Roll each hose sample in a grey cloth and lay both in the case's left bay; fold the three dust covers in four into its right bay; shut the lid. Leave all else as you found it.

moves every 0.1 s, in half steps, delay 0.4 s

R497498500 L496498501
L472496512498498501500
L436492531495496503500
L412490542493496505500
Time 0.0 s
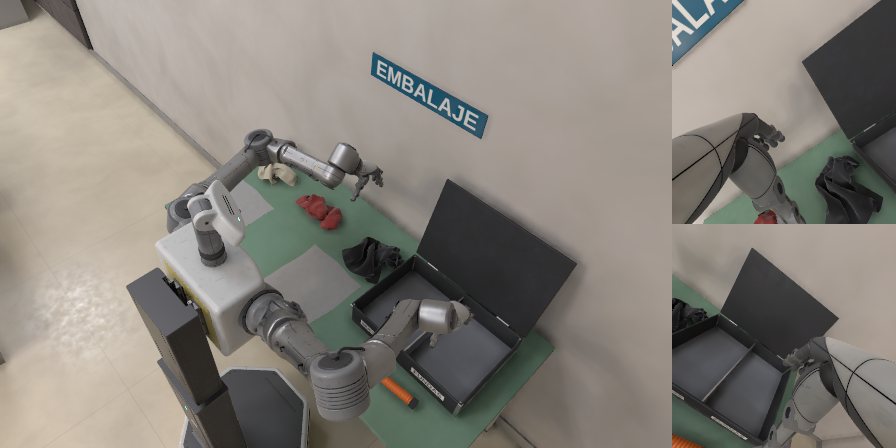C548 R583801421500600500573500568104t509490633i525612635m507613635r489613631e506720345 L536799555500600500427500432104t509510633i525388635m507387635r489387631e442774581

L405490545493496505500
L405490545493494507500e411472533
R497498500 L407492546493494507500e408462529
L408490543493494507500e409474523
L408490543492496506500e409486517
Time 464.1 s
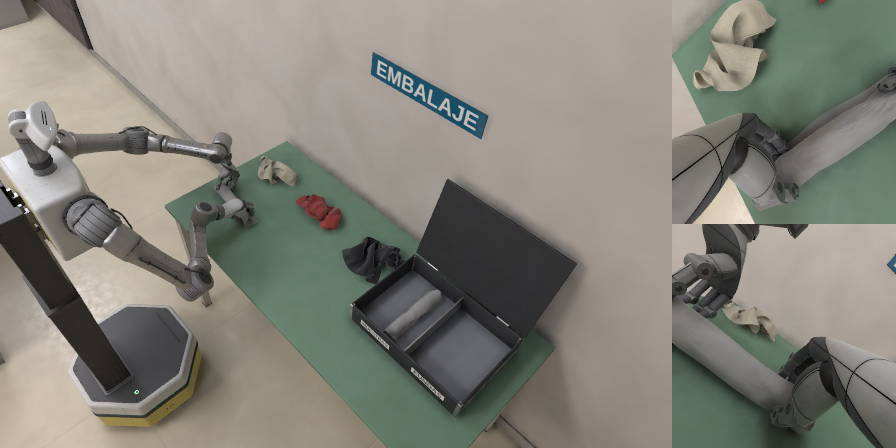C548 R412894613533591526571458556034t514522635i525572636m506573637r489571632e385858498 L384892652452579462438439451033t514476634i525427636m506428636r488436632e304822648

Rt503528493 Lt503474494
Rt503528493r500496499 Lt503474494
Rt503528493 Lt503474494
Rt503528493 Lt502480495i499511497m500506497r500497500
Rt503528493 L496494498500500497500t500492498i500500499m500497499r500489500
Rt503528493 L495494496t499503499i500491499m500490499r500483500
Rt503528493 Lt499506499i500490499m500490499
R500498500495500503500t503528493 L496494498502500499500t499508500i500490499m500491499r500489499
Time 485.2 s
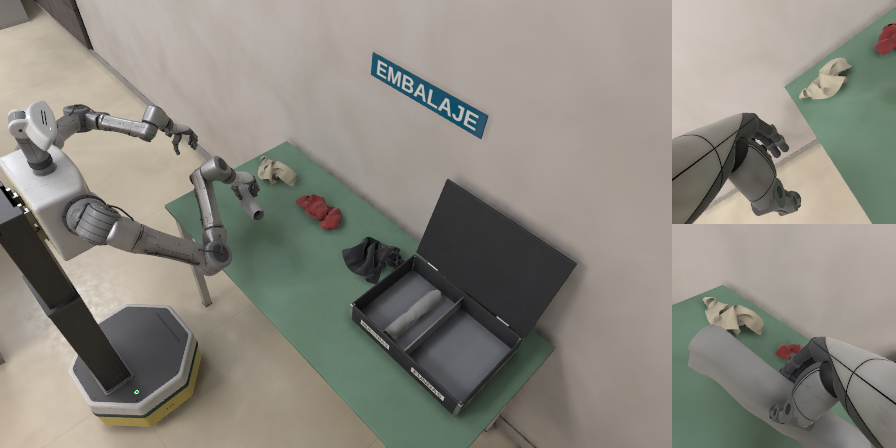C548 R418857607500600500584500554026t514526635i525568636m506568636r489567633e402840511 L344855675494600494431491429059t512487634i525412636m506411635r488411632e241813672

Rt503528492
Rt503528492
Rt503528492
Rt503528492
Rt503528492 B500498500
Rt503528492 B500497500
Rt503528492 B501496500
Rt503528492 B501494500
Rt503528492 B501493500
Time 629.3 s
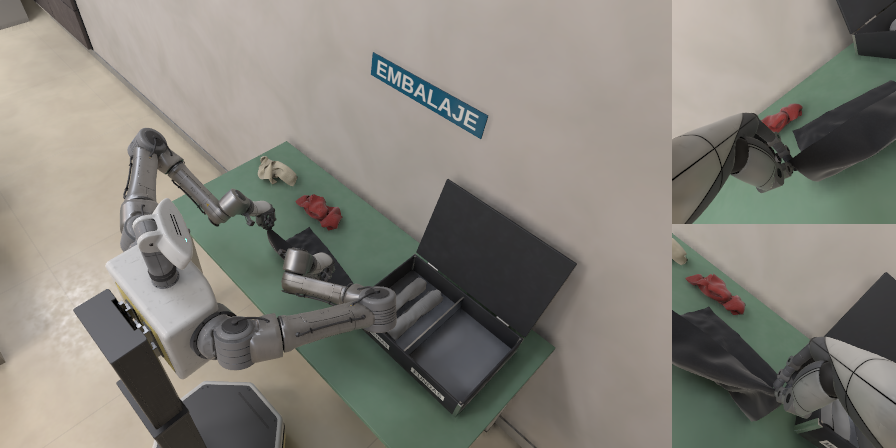C548 R493862507501600501573498568000t519550631i525562635m507559634r489556631e535789428 L440862564501600501427501432000t519449631i524438635m505446632r489445632e346772575

R467524467t501518491 L467524467t501482491
R467526467t501518491e492528503 L467526467t501482491
R467526467t501518491e492526503 L467526467t501482491
R469524470t501518491e491528504 L469524470t501482491
R479514481t501518491 L481514479t501482491
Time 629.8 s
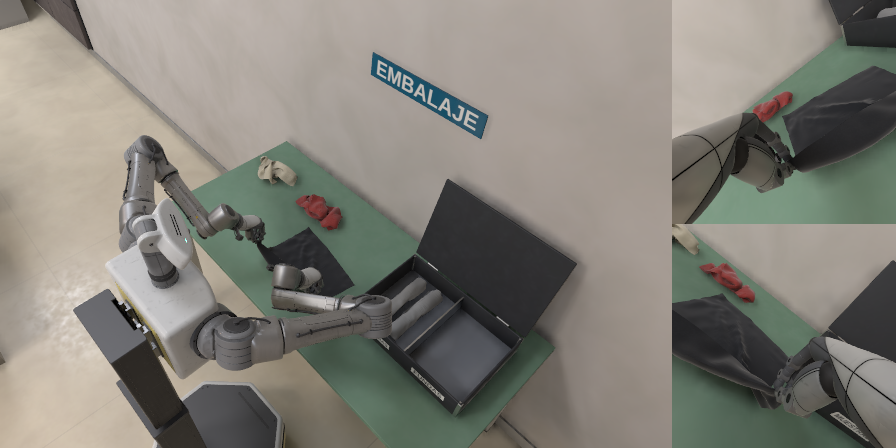C548 R483872498500600500573499568000t519550631i525562635m507559634r489556631e533799428 L430871555500600500427500432000t519449631i524438635m505446632r489445632e342779574

Rt501518491 Lt501482491
Rt501518491 Lt501482491
Rt501518491 Lt501482491
Rt501518491 Lt501482491
R500498497t501518491 Lt501482491
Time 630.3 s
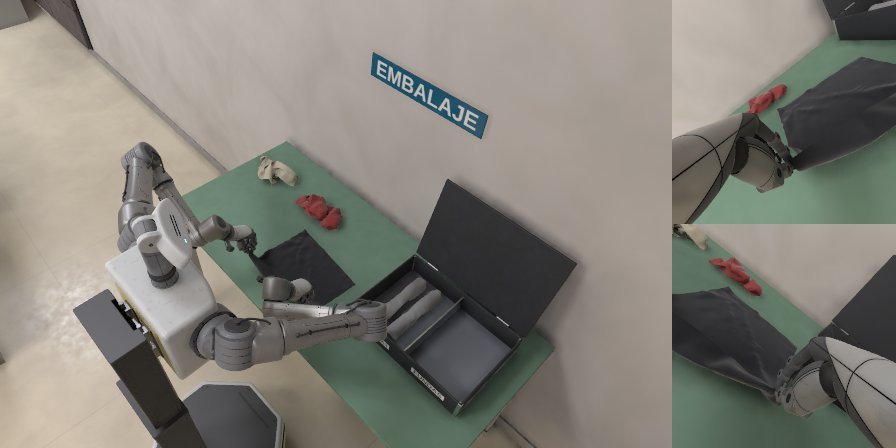C548 R477877492500600500573499568000t519550631i525562635m507559634r489556631e531805429 L424876549500600500426500432000t519449631i524438635m505446632r489445632e339784574

Rt501518491 L499498498t501482491
Rt501518491 Lt501482491
Rt501518491 L499498498t501482491
Rt501518491 Lt501482491
Rt501518491 Lt501482491
Rt501518491 Lt501482491
Rt501518491 Lt501482491
R507494503t501518491 L508488504t501482491
R514488510500502500500t501518491 L518478512500502500500t501482491
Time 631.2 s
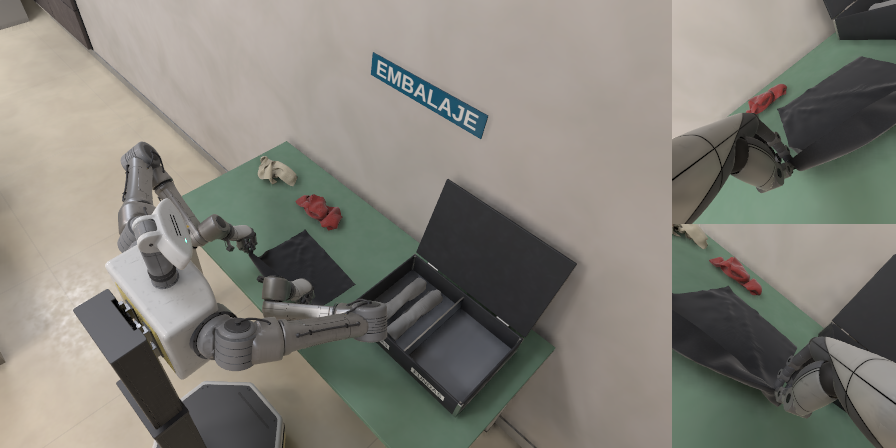C548 R477877492500600500573500568000t519550631i525562635m507559634r489556631e531805429 L424876550500600500426500432000t519449631i524438635m505446632r489445632e339784573

R518486512500504500500t501518491 L523472515t501482491e516472506
R518486512t501518491 L523470515502502499500t501482491
R518484512501502502500t501518491 L523470515502502499500t501482491
R519484513501504502500t501518491 L523472515500504500500t501482491
R520488515500504500500t501518491e502480503 L528476522500504503500t501482491
R525490519500504500500t501518491e501480504 L537480528500504503500t501482491
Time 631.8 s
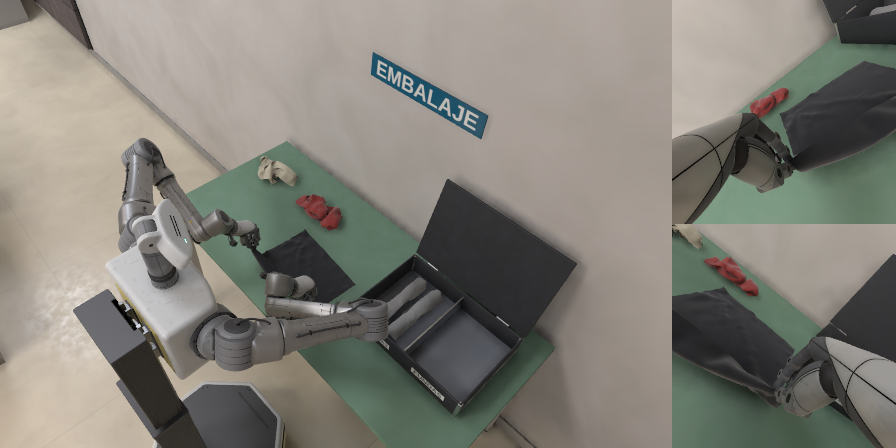C548 R481874495500600500574500567000t519550631i525562635m507559634r489556631e532802428 L429871553500600500426500433000t519449631i524438635m505446632r489445632e341779574

R528492519500504500500t501518491e503484500 L542482532498504504500t501482491
R528492519502504499500t501518491e503488500 L542482532498504504500t501482491
R528492519502506499500t501518491e503488500 L542482532498504504500t501482491
R527492520t501518491 L541482530497504502500t501482491
R529500524502504499500t501518491 L545494532497504502500t501482491
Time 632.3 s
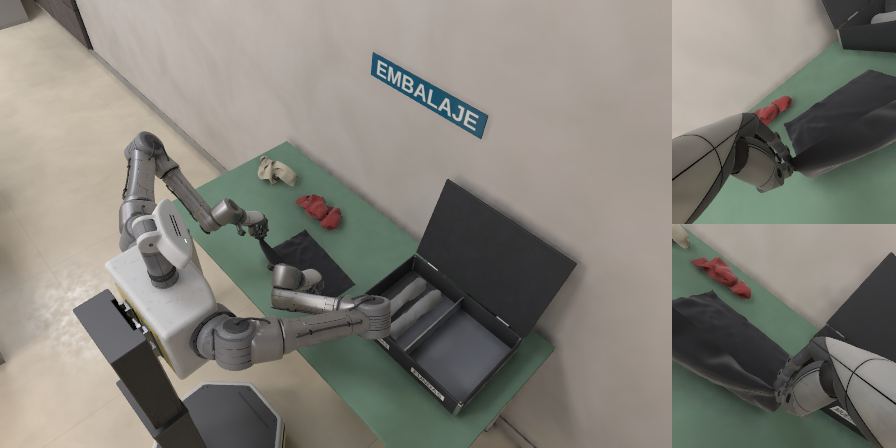C548 R487871500499600500577501564000t519550631i525562635m507559634r489556631e533798428 L437866560498600499423497436000t519449631i524438635m505446632r489445632e346773575

R535510525502504496500t501518491 L548512537498506504500t501482491
R537516528502504496500t501518491 L551520537497506507500t501482491
R538516529505506497500t501518491e496506508 L551522537496504505500t501482491
R537516528505506497500t501518491e495504511 L551520537496504505500t501483491
R536514526504504495500t501518491 L549520539498504504500t501483491e568500499
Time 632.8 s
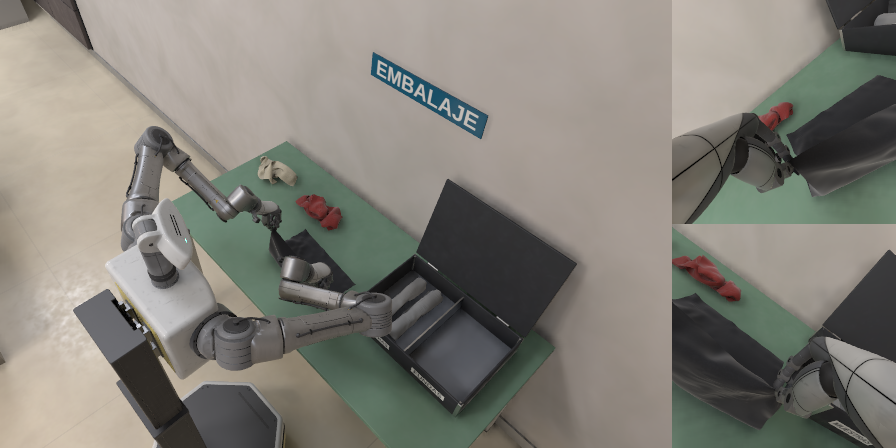C548 R496872507501600501579499561000t519550631i525562635m507559634r489556631e533796429 L449865570494600495421492440000t519449631i524438635m505446632r489445632e356769576

R533518523504502495500t501518491 L543526533497502507500t501483492e567508497
R528524519504502495500t501518491 L536534526497502507500t501483492e563514495
R525526519t501518491 L529540521496502505500t501483492e557520494
R525524522505502497500t501518491 L531538522496502505500t501483492e556522492
R524526520505502497500t501518491 L531540522497502507500t501483491r500501500
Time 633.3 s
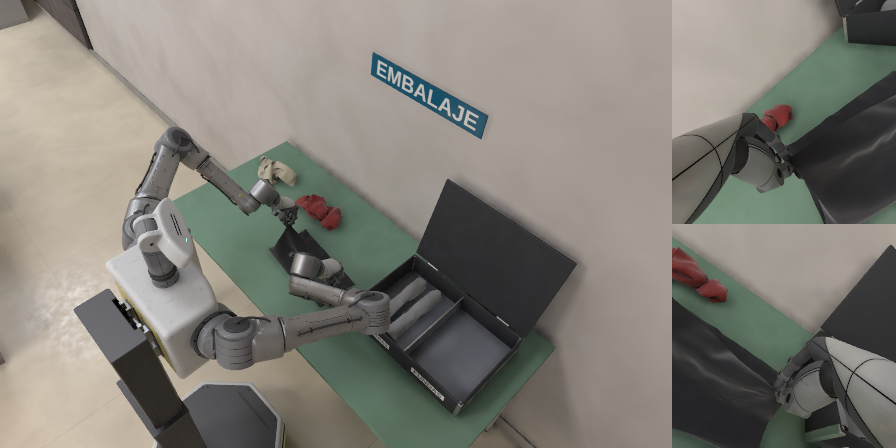C548 R506877516505600503582494557000t519550631i525562635m507559634r489556631e532798431 L463872581487599491419485443000t519449631i524437636m505446632r489445632e372770577

R523526518504502495500t501518491 L529540521497500507500t501483491
R516524513t501518491 L523532515496500505500t501483492
R507522503503500498500t501518491 L514528510498500504500t501483492
R500520497503500498500t501518491 L509524506t501483492
R499522498502500496500t501518491 L508524504501500502500t501483492
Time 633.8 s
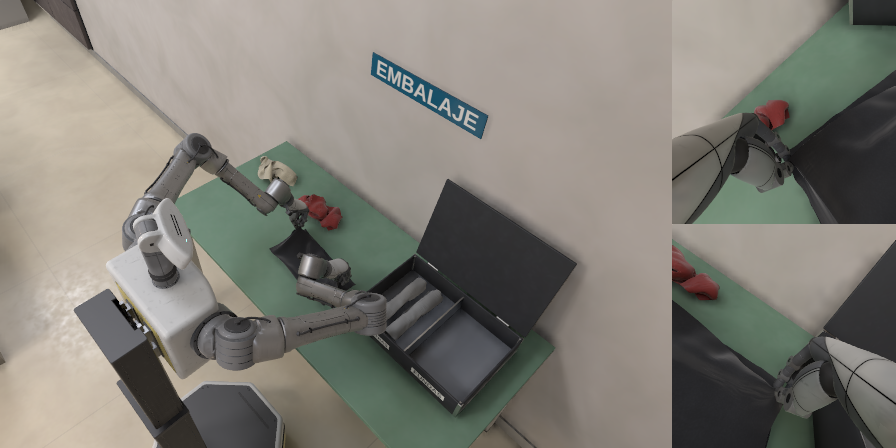C548 R513885522508600505582490556000t519550631i525562635m507559634r489556631e530803433 L471884588481597487419477445000t519449631i524437636m505446632r489446632e388776574

R499524498502500496500t501518491 L507524507500500503500t501483491
R500522497t501518491 L509524506t501483491
R500514497502500499500t501518491e495508503 L507514503t501483491
Rt501518491e497500507 L502504499t501483492
Rt501518491 Lt501483492
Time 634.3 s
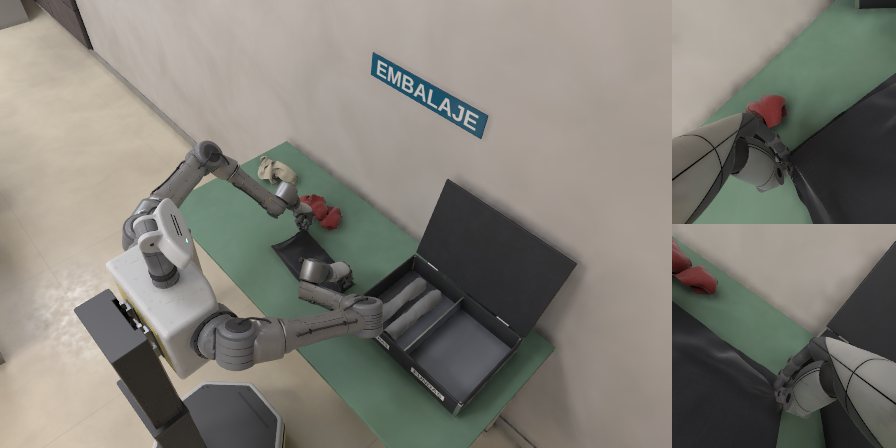C548 R514891523511599507582487555000t519550631i525562635m507559634r489556631e528808434 L474891590478596485420473446000t519449631i524437636m505446632r489446632e395781572

Rt501518491 Lt501483492
Rt501518491 Lt501483492
Rt501518491 Lt501483491
Rt501518491 Lt501483491
R499500498t501518491 Lt501483491
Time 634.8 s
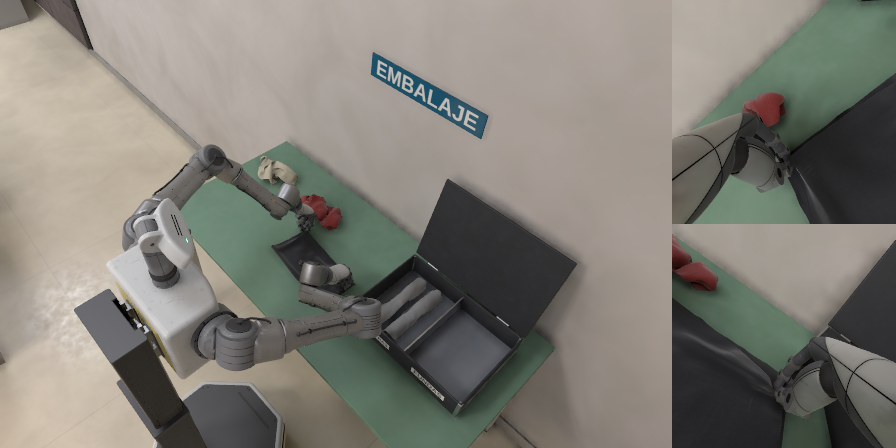C548 R515893523511599508582486555000t519550631i525562635m507559634r489556631e527809434 L475894591477596485420473446000t519449631i524437636m505446632r489446632e396783571

Rt501518491 Lt501483492
R499498498t501518491 Lt501483492
Rt501518491 Lt501483492
Rt501518491 Lt501483491
Rt501516492i497485494m500495497 Lt501485493i498517494m500501500r500499500
R502500499t499504497i498494497m500501499r500506500 L500498497t499497497i499508496m501495501r500493500
R503500500t497488502i500505500m500510501r500509500 L502498499t497514502i500497499m501488502r500489500
R503500500498500501500t496480503i500511500m500514501r500514500 L503498500t496522503i500491499m501482502r500484500
Rt496478504i500511501m500513502r500513500 L503498500t496524504i500489500m500485502r500490499
R501498502500500503500t498487502 L502498499502500499500t498514502i500492501r500491500
R503498500i500502500m500502500r500504500 L502496499t499504501
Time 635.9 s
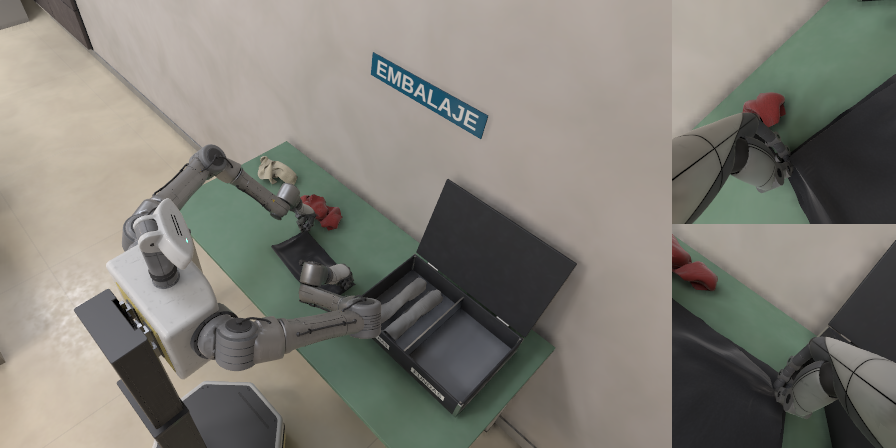C548 R515893523511599508582486555000t518548631i524563635m507561634r489561631e527809434 L476894591477596485420473446000t519451630i525437635m506442633r489440631e397783571

R504498499t500500499 L502496499
R503498500t500501500 L504498499500500497500t500499500
R503498500498500501500
R503498500 L500498500
R503498500 L503496500502500499500
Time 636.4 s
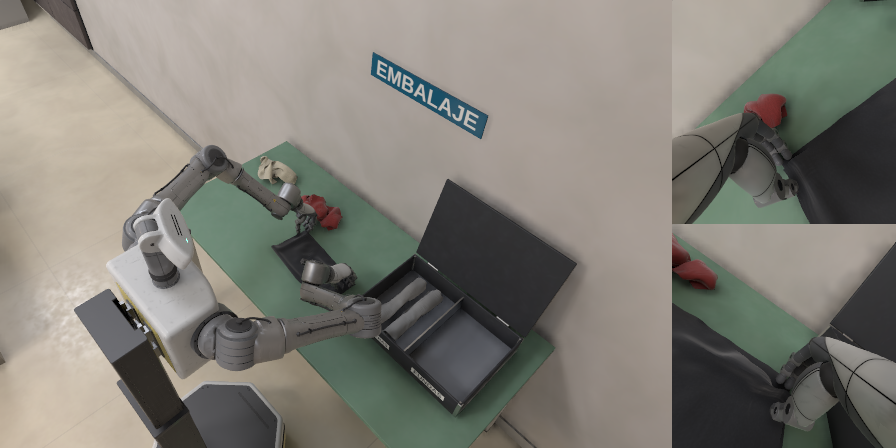C548 R516894524510599507582488555029t515528634i525573635m507573635r489573631e527809434 L477894592478596486420474446029t515472635i524427636m506427635r489427631e397784571

R502490499500500503500t500497500i500503500m500503500r500503500 L502490499t500502500i500498500m500498500r500498500e509494496
R500470497496500508500t499496500i500504500m500504500r500504500 L493470497503500498500t499504500i500497500m500496500r500496500
R500454497493500510500 L490452497502500496500
R499448498493500510500e512454504 L488446496502500496500
R496446498491498511500t500498500i500502500m500501500r500501500 L484446494502502496500i500499500r500499500
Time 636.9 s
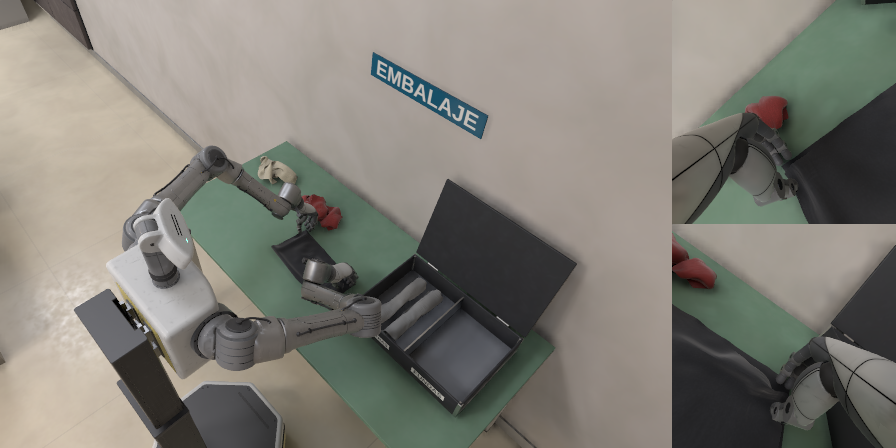C548 R517893525508599506583490556029t515528634i525573635m507573635r489574631e527808434 L478893593479597486420475446029t515472634i524427636m506427635r489426631e398783571

R487446495489492513500t500497500i500503500m500503500r500503500 L475448486502504499500t500503500i500496500m500497500r500497500
R480446492489488515500 L471448479500508500500
R477446492489486515500 L468446476498510501500
R477446492489486515500e507448503 L467446474498510501500e474452501
R475444493488486514500e505446504 L467444474498508501500
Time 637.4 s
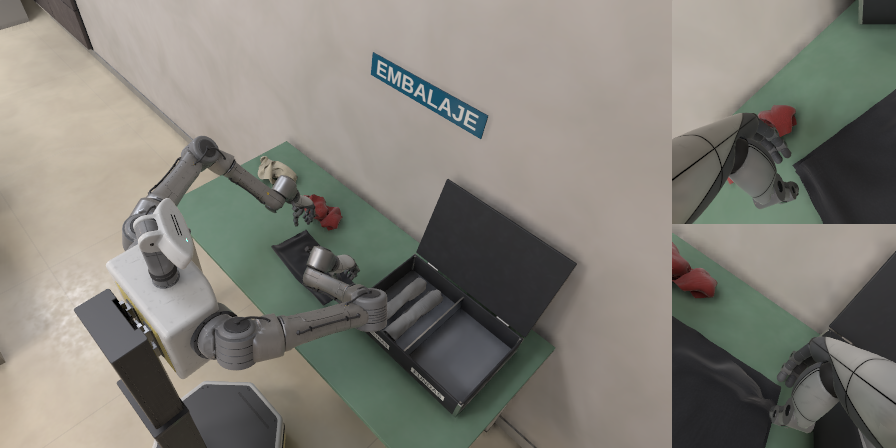C548 R515880524498600498581503558038t514524634i525578635m507578635r489578631e531796434 L474880592482598489418479446037t514476634i524423636m506423635r489422631e388774574

R480452492491490511500e502458506 L472454478498506501500
R489474495495494506500 L484476487498504501500
L495494496
hold
R500500497
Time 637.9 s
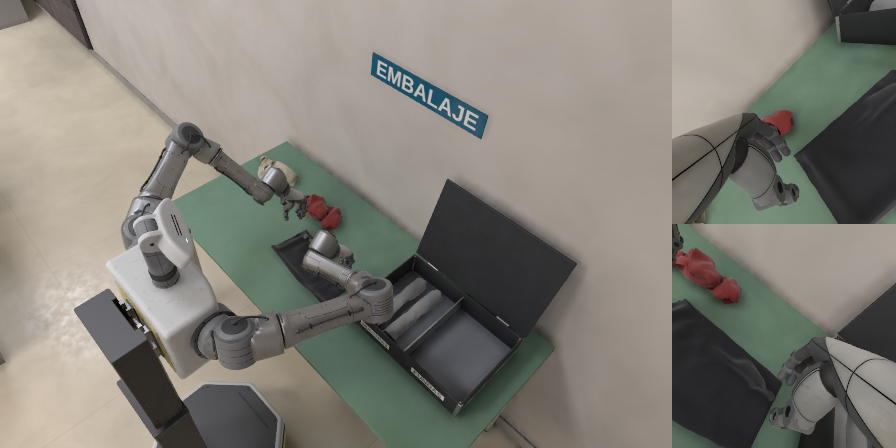C548 R508866522486598487572519566041t514522634i525579635m507580635r489580631e533783433 L466866586482598490414479453041t514478634i525420636m506420635r489420631e378762575

R496500501503496500500
R487504509504482499500 L496494498502502499500
R483510517506470498500 L494494502503504498500
R482512523506464498500 L494496502
R482512523506464498500 L494496502500504497500
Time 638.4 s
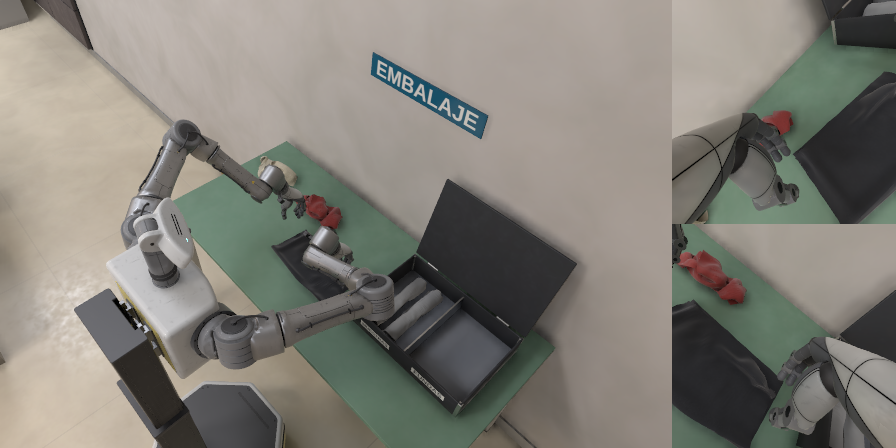C548 R508865522485598486571521568041t514522634i525579635m507580635r489580631e533782434 L465865586481598490414478454041t514478634i525420636m506420635r489420631e378761575

R482512520507464500500 L494494502
R482512520509466499500 L494494502500502497500
R482510520509466499500e496506508 L496494501500504497500
R481510521507466500500 L496496501
R481510521507466500500 L496494501502502499500
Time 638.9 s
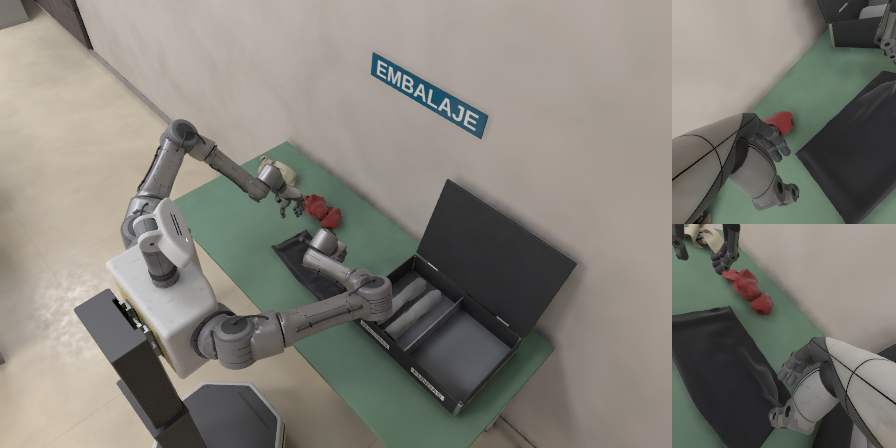C548 R503869529491599487545516588041t514522634i525579635m507580635r489580631e532785435 L464864587483598491412481457041t514478634i525420636m506420635r489420631e375761575

R482512520507466500500 L494494502503504498500
R484512519507466500500 L494494502500504497500
R482510520507464500500 L494494502500502497500
R482510520509466499500 L494494502502502499500
R482510520509466499500 L496496501502504499500
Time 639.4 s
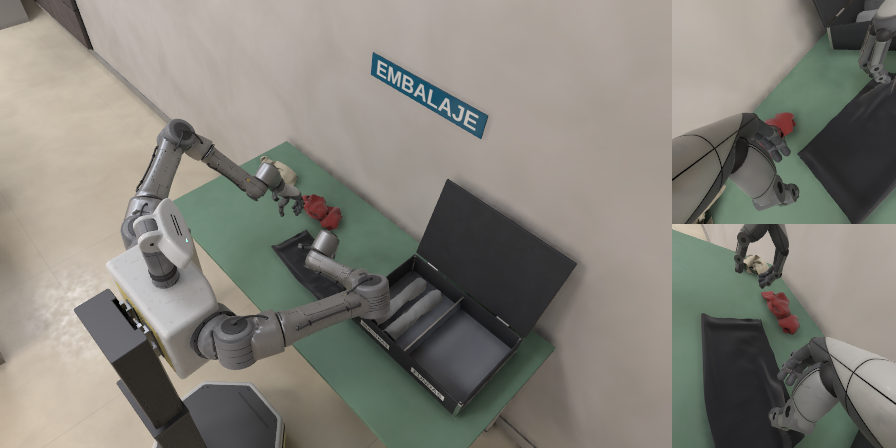C548 R499873535495599491514509599041t514522634i525579635m507580635r489580631e531787438 L463863589484599493410483459041t514478634i525420636m506420635r489420631e373761575

R481512521506466498500e481480535 L496496501500504497500
R482510520506466498500 L496494501500504497500
R482510520507464500500 L494494502
R483516517506468501500 L494496502502502499500
R485526513503474500500 L494494502502504496500
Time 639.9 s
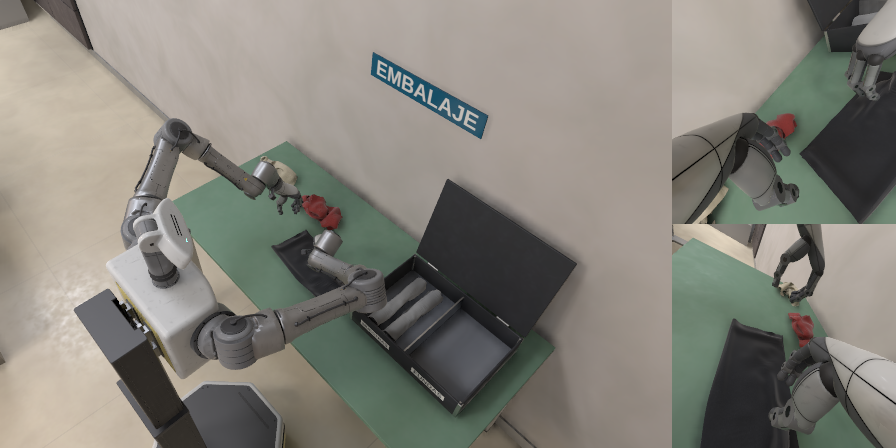C548 R494876542499600497481503598041t514522634i525579635m507580635r489580631e527785445 L462863590486599494409485462041t514478634i525420636m506420635r489420631e370760576

R491534511502478499500e459492553 L494494502
R491536509503480498500e482544520 L496496501502504499500
R486538505502478499500e493576500 L497496500502504499500
R488540504500478500500e489584498 L497494500500502497500
R487536502500482500500 L496494501500502497500
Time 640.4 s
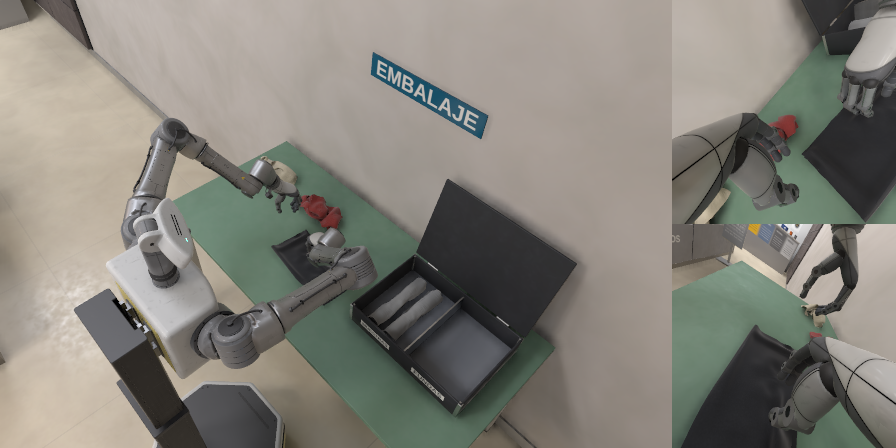C548 R490883548499600500454499589041t514522634i525579635m507580635r489580631e519778458 L460862591489599495407488465041t514478634i525420636m506420635r489420631e368760576

R493526500500490500500 L492494503502504499500
R498516497 L491494501502504499500
R499514496 L494494499500504497500
R499512496 L497496500
hold
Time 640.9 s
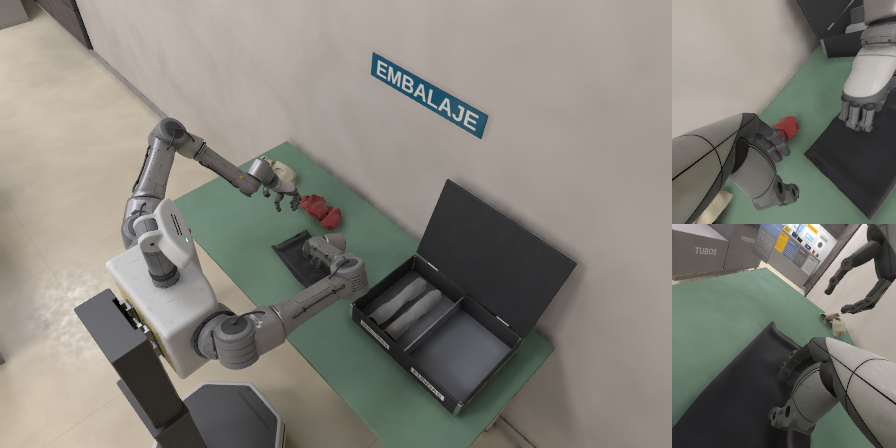C548 R487893550499600501440499580041t514522634i525579635m507580635r489580631e516795457 L459861593490599497406490468041t514478634i525420636m506420635r489420631e366760576

L500498497502500499500
L499498496
hold
hold
hold
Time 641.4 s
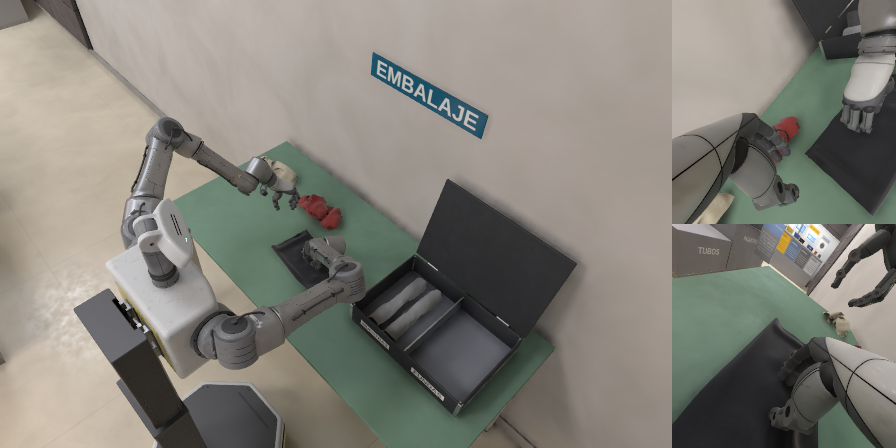C548 R487896550499600501440499580041t514522634i525579635m507580635r489580631e516798457 L459860593492600497405491469041t514478634i525420636m506420635r489420631e364760576

hold
hold
R498496494 L499496496
hold
L499498496
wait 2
R498500497
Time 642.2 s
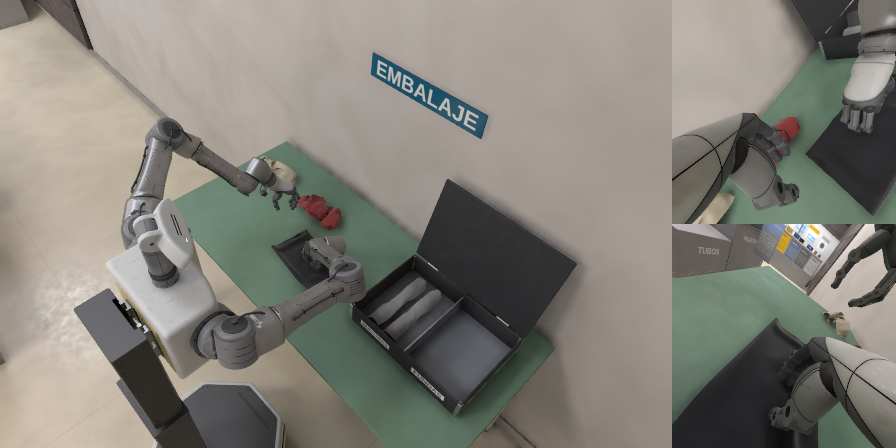C548 R487896549499600501440499580041t514522634i525579635m507580635r489580631e516797457 L459860593492600498405492469041t514478634i525420636m506420635r489420631e364760576

R498504497
R499506496
R499506496
R498506497
Rt500499500
R499506496
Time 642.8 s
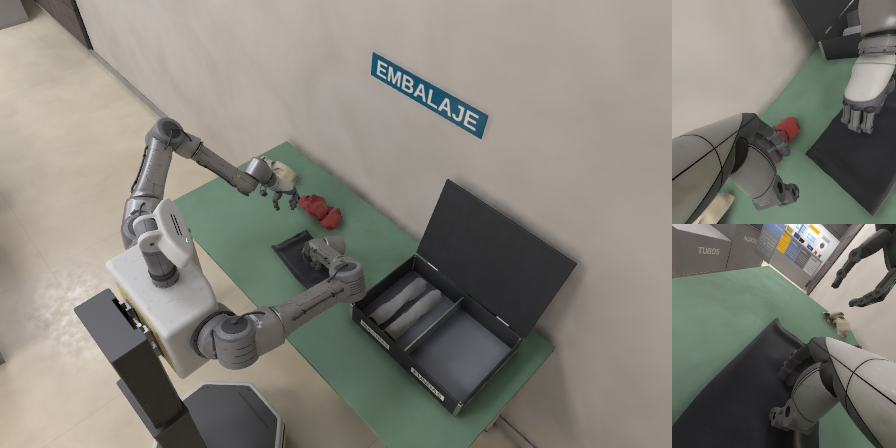C548 R487897549499600501440499580041t514522634i525579635m507580635r489580631e516798457 L459860593492600498405492469041t514478634i525420636m506420635r489420631e364760576

hold
hold
Rt500501500r500499500
Rt501504500i500496500m500496500r500495500
hold
Rt501505500i500495500m500496500r500495500
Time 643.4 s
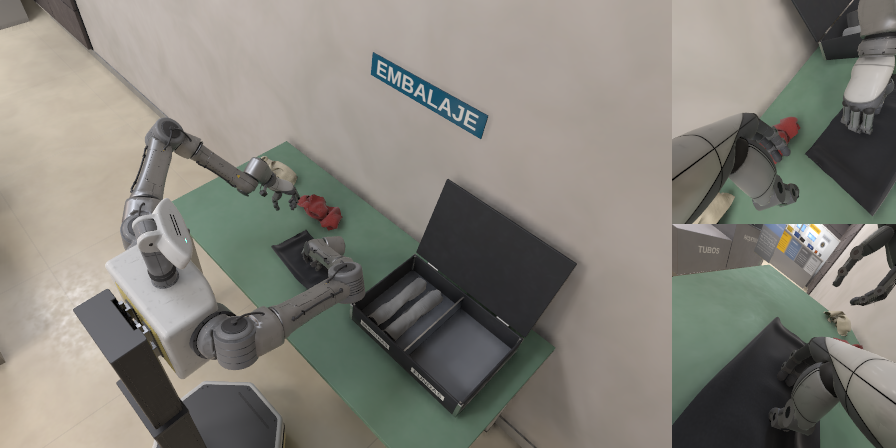C548 R487897549499600500440499580041t514522634i525579635m507580635r489580631e515799457 L459860593492600498405492469041t514478634i525420636m506420635r489420631e364760576

R498504497i500495500m500496500r500495500
Rt501504500i500495500m500496500r500495500 L500498497
Rt501504500i500495500m500496500r500495500
Rt501505500i500495500m500496500r500495500
Ri500495500m500496500r500495500
Rt501505500i500495500m500496500r500495500
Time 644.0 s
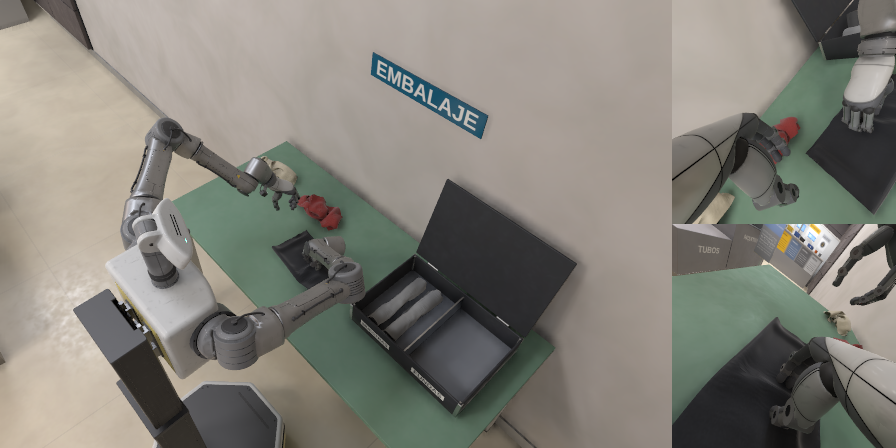C548 R487897549500600500440499580032t514525634i525573635m507574635r489572631e515799457 L459860593492600498405492469041t514478634i525420636m506420635r489420631e364760576

Rt501505500i500495500m500496500r500495500
Rt501506500i500495500m500496500r500495500
Rt501506500i500494500m500496500r500495500
Rt501506500i500494500m500496500r500495500
Rt501506500i500494500m500496501r500495500
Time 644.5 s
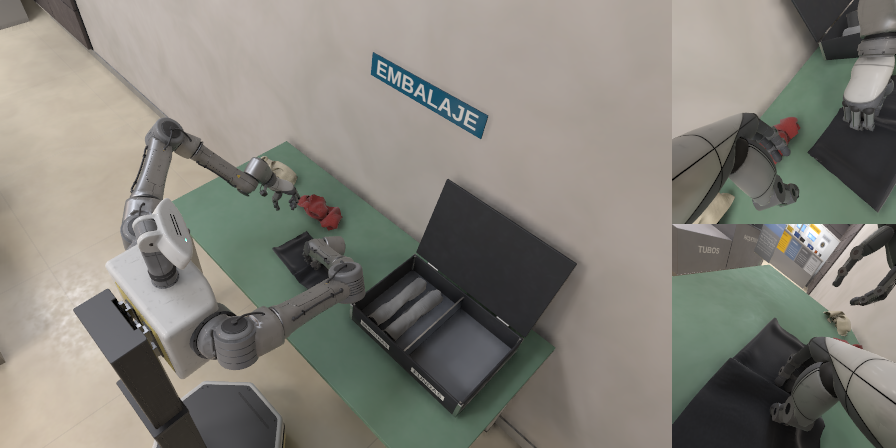C548 R487897549499600500440499580022t515529634i525566636m507568635r489565631e515799457 L459860593492600498405492469041t514478634i525420636m506420635r489420631e364760576

Rt501506500i500494500m500496501r500495500
Rt501507499i500493499m500495500r500495500
Rt501507499i500492498m500494499r500494500
Rt501503499m500494499
Rm500496499
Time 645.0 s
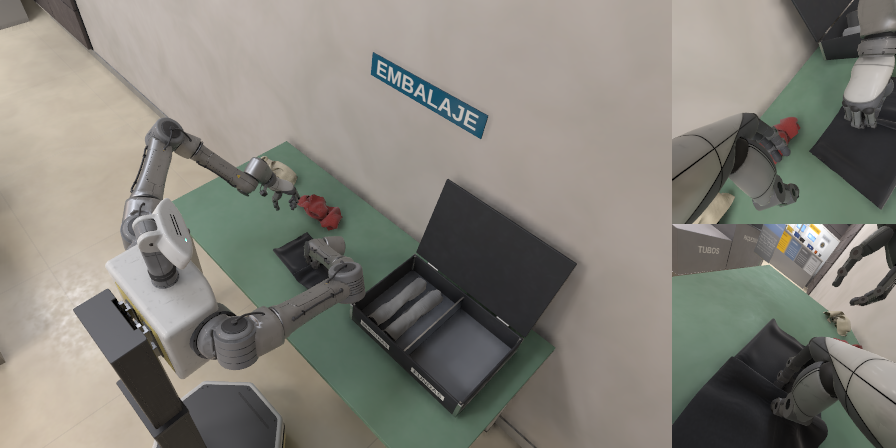C548 R487897550499600500440499580010t516535635i525559636m507562636r489557632e515799457 L459860593492600498405492469041t514478634i525420636m506420635r489420631e364760576

Rt501513497i498496499m499496498
Rt503524492i497491496m499494496
Rt504533487i496486493m499491495
Rt504532487i496485493
Rt503530488i495486494
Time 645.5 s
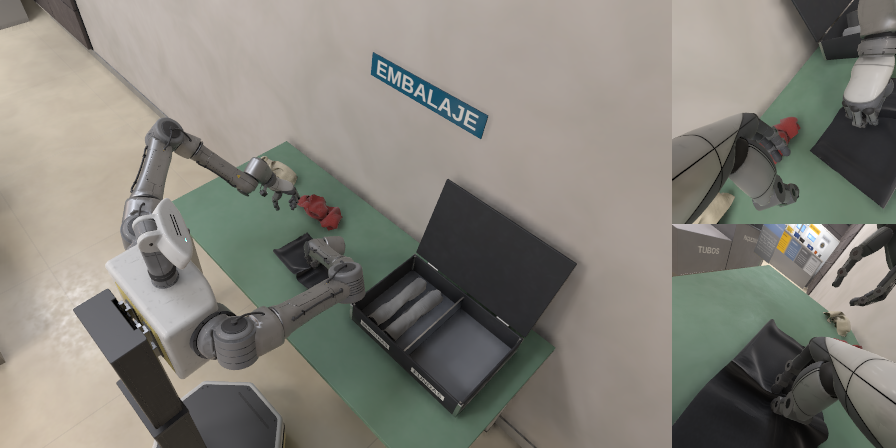C548 R487897550499600501440499580005t516535635i525553635m507559636r489551632e515799457 L459860593492600498405492469041t514478634i525420636m506420635r489420631e364760576

Rt503529488i493487494
Rt503529487m500491496
Rt504530487i494485493m500490496
Rt503530487
Rt503530488
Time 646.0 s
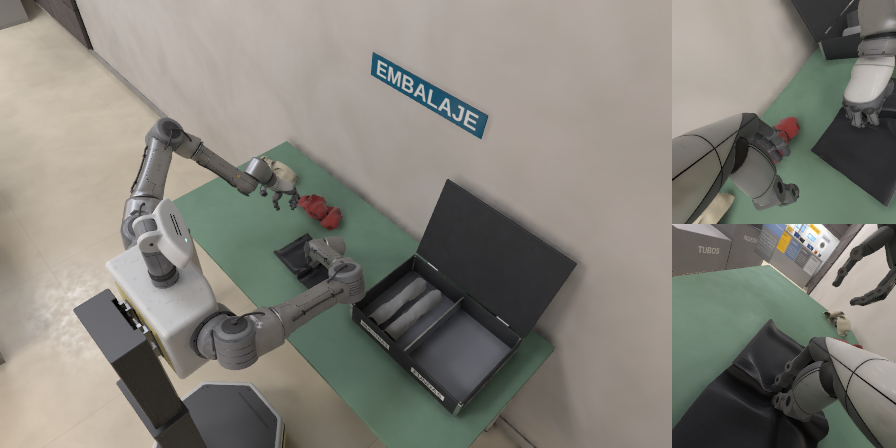C548 R487897549499600500440499580000t517539634i526553635m506558635r489551632e515799457 L459860593492600498405492469041t514478634i525420636m506420635r489420631e364760576

R499494496t504530488
R499484496t504530488
R498472497t504530487m499489495
R497464495t504530487
R499460496502498499500t504530487
R498460494t504530487
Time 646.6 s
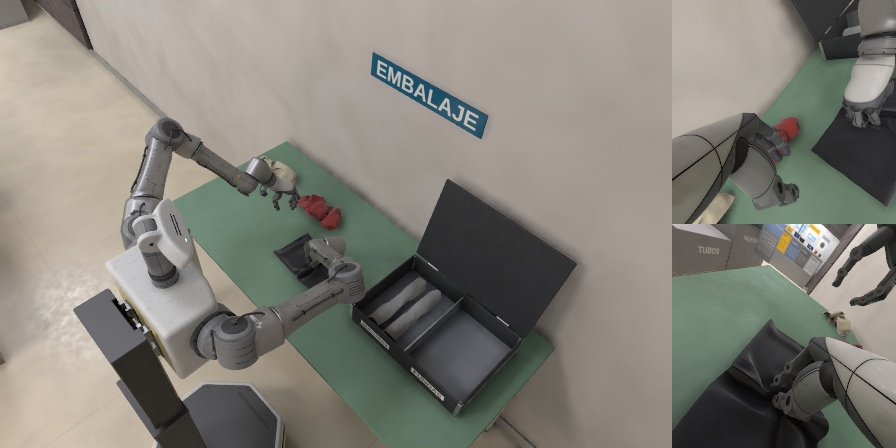C548 R487896549499600500440499580000t517540635i529552635m507559636r489551632e516798457 L459860593492600498405492469041t514478634i525420636m506420635r489420631e364760576

R499464496t504530487
R500478497t504530487e499488506
R498492497t504530487e496498505
Rt504530487
Rt504530487
